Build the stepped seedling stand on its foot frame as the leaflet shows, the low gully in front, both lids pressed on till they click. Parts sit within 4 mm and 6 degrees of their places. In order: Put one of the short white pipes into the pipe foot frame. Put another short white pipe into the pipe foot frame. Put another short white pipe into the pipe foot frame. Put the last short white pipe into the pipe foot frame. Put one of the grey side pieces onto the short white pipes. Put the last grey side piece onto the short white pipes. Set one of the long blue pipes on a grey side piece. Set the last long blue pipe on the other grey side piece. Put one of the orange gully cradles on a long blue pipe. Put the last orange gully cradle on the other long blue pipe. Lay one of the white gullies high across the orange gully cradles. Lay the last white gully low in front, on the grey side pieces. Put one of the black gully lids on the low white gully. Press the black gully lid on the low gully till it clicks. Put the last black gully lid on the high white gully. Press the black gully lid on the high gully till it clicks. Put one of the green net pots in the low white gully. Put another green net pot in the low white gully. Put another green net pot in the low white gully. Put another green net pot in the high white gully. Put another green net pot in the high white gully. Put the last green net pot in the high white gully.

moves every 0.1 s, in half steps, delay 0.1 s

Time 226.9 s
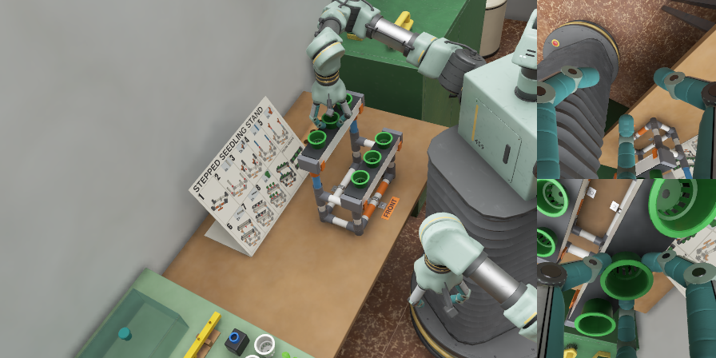C549 R494751510495600502416495554038t500473647i523513646m475515646e515709574 L537765380498600506416502446062t500539646i534481646m466480646e589728333

Rt500498500i501501500m499501500
Rt500497500i502501500m498501500
Rt500497500i503502500m497502500
Rt500492500i507504500m493504500
Rt500484500i514508500m486508500
Rt500478500i520511500m481511500
Rt500477500i521512500m480511500
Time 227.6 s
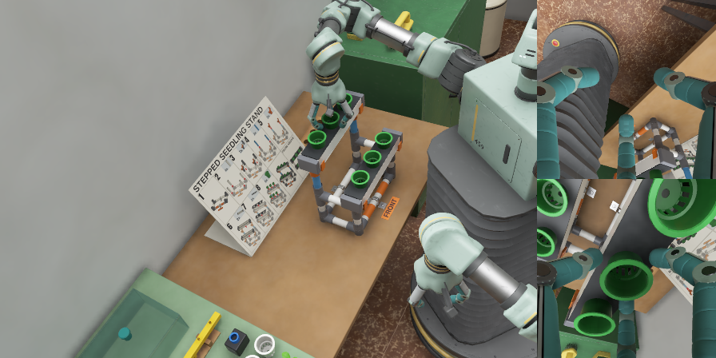C549 R494751510495600502416495554061t500461647i532519647m466520647e515709574 L537765380498600506416502446062t500539646i534481646m466480646e589728333

Rm487507500
hold
hold
hold
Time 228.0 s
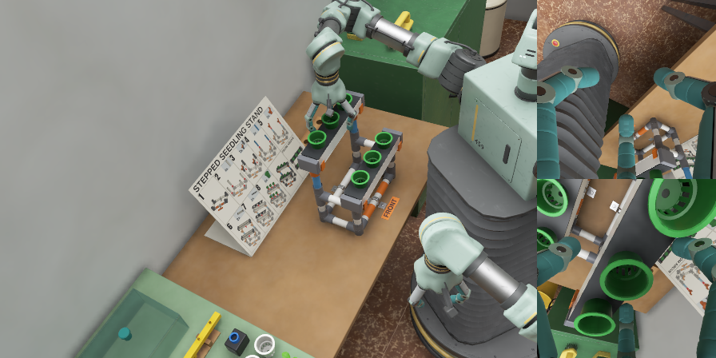C549 R494751510495600502416495554099t500442647i550529647m450529647e515709574 L537765380498600506416502446062t500539646i534481646m466480646e589728333

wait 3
R504486499
R507468496
R518450488
R536440471
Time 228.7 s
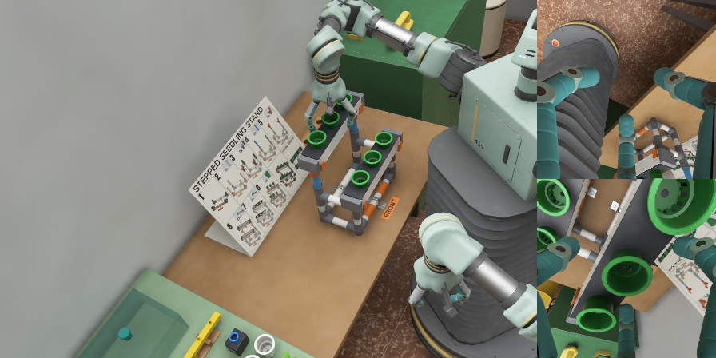C549 R494748510495600502416495554099t500442647i550529647m450529647e515708574 L537765380498600506416502446062t500539646i534481646m466480646e589728333

R559438452
R579440432
R593444421
R599448416
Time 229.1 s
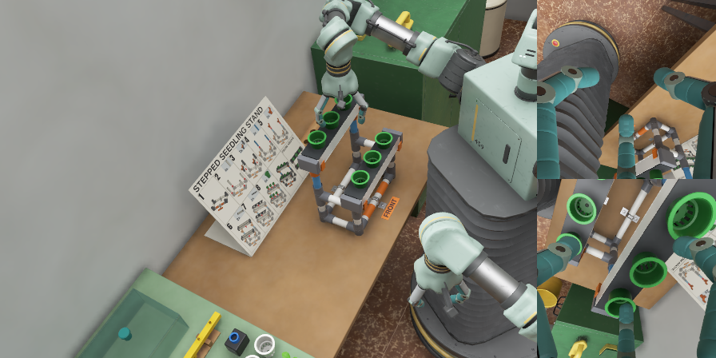C549 R503739502495600502416494554100t500442647i550529647m450529647e514702569 L537765380498600506416502446062t500539646i534481646m466480646e589728333

R604454415
R605458414
R605462414
R607466412
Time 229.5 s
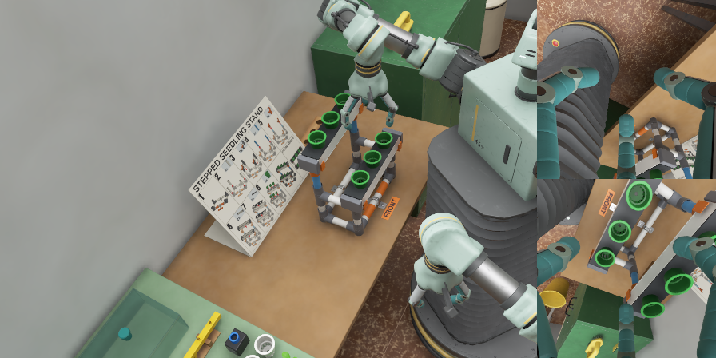C549 R520731488495600503416494554100t500442647i550529647m450529647e510694554 L537766380498600506416502446062t500539646i534481646m466480646e589728333

R607468412
R607468412
R602470416
R593474424
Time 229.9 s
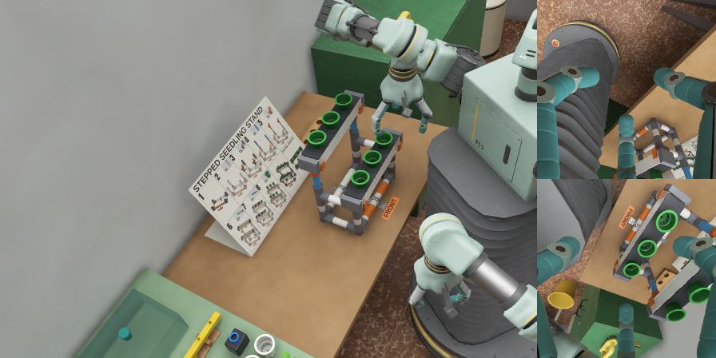C549 R537726473495600503416494554100t500442647i550529647m450529647e507687533 L537766380498600506416502446062t500539646i534481646m466480646e589728333

R572482443
R543488467
R520494489
hold
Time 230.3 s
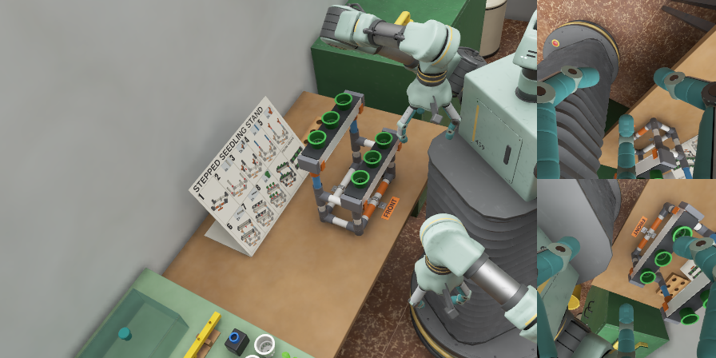C549 R548723464495600503416494554100t500442647i550529647m450529647e509682516 L537766380498600506416502446062t500539646i534481646m466480646e589728333

hold
hold
hold
hold
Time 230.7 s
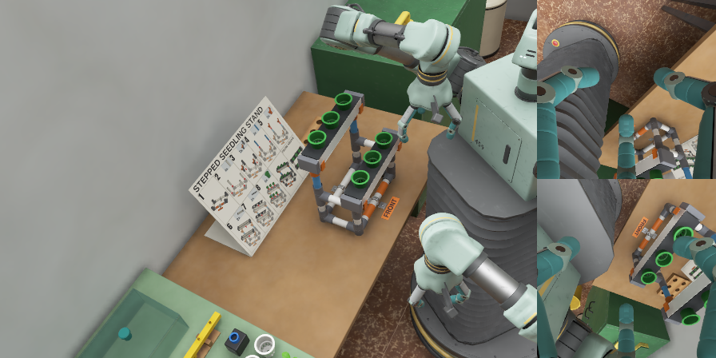C549 R548723464495600502416495554100t500442647i550529647m450529647e510682516 L537766380498600506416502446062t500539646i534481646m466480646e589728333

hold
hold
hold
hold
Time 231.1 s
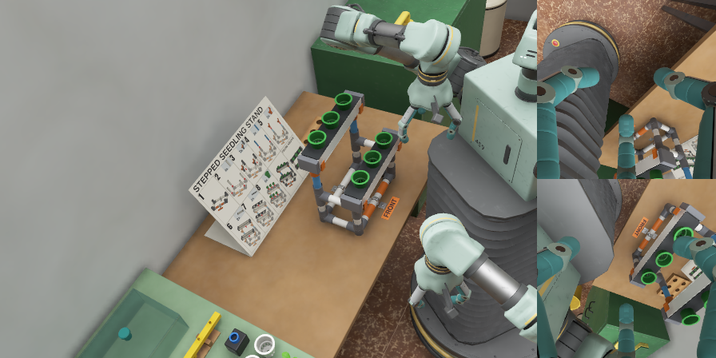C549 R548723464495600502416495554100t500442647i550529647m450529647e510682516 L537766380498600506416502446062t500539646i534481646m466480646e589728333

hold
hold
hold
hold
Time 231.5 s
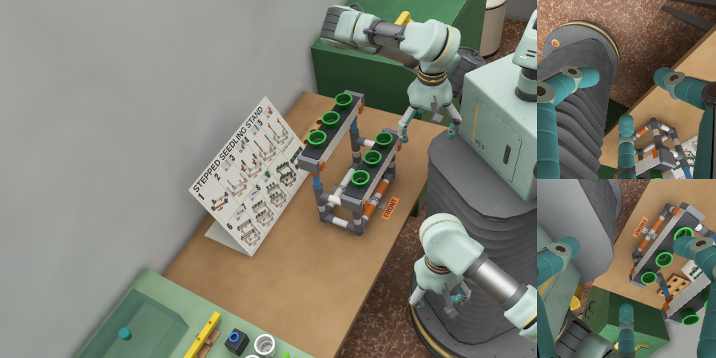C549 R548723464495600502416495554100t500442647i550529647m450529647e510682516 L537766380498600506416502446062t500539646i534481646m466480646e589728333

done
